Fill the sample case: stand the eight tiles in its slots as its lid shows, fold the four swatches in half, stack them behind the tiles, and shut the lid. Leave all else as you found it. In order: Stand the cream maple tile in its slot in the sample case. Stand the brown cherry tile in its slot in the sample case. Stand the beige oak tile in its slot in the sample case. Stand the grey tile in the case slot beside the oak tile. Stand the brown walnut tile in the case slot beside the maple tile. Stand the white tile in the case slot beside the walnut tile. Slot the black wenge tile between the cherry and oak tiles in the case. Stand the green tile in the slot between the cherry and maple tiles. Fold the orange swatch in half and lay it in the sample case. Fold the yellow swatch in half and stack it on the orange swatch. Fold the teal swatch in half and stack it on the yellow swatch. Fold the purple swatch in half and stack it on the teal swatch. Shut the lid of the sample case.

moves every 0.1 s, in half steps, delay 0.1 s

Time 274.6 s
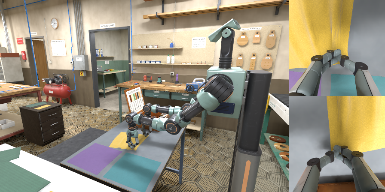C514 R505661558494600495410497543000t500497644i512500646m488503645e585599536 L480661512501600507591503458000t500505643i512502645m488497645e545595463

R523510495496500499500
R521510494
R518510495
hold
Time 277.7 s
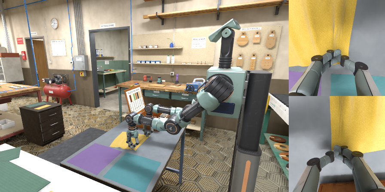C514 R508661557494600493410498543000t500497644i512500646m488503645e587601536 L480661512501600507591502458000t500505643i512502645m488497645e546595463

R497480501i500491496m500494497 L503488499
R492476499t500500498i500500498m500502499 L505488497501500498500t500498499i500499499m500500499
R488476498t500484501i500517500m500517501 L508492496t500509501i500487501m500490501
R485476500t500475502i500526501m500522502 L508494496501500498500t500517502i500480501m500483501
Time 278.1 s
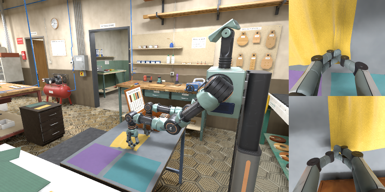C514 R506658557494600493410498543000t500496643i512501646m488503645e585599536 L480659511502600507591501458000t500505643i512501645m488496645e546595463

R485478500t500476503i500523501m500525502 L508496496501500498500t500518503i500479502m500483502
R484478499t500484501i500518501m500516501 L508496496501500498500m500489501
R486482498t500493500 L508498496501500498500t500504501m500496501
R490486499i500505500 L505498497501500498500t500501500m500499500
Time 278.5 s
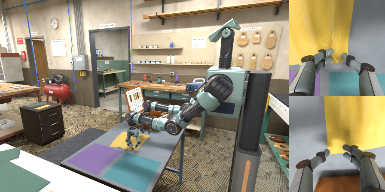C514 R503654557495600493410498543039t500471646i512526647m488528647e582596537 L481659511503600508590500457025t500522646i512481647m488479647e546596462

R494492500 L505496497
R496496499 L503494499501500498500
L503492499
L503488499499500497500
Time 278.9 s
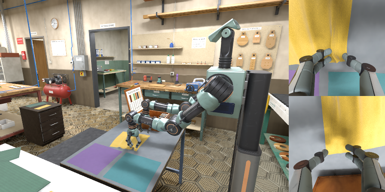C514 R501652557495600493410498543043t500469645i512529647m488530647e581595537 L482659511505600508591499457026t500522646i512479647m488479647e546596462

L503484499501500498500
L503480499501500496500
L503478499
hold
